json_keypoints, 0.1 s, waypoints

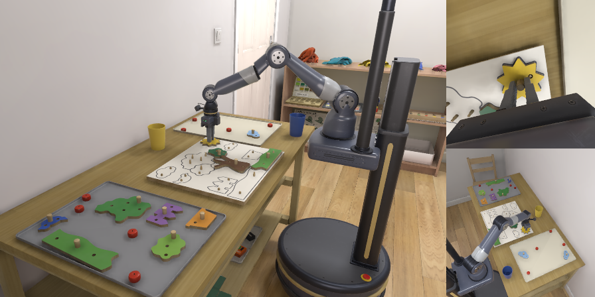R 615 247 865, 0 0 -100, 3 -100 0, 19. Base. Camera -90 1579 1449, 40 -83 -39, -90 -43 1
{"arm": {"points": [614.6, 246.2, 985.1, 614.0, 266.0, 865.1, 615.2, 227.3, 865.0]}, "base": [0.0, 0.0, 0.000]}

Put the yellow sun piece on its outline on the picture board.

{"arm": {"points": [615.3, 245.7, 985.1, 614.2, 269.1, 865.2, 615.4, 223.6, 865.0]}, "base": [-0.1, -0.1, 0.000]}
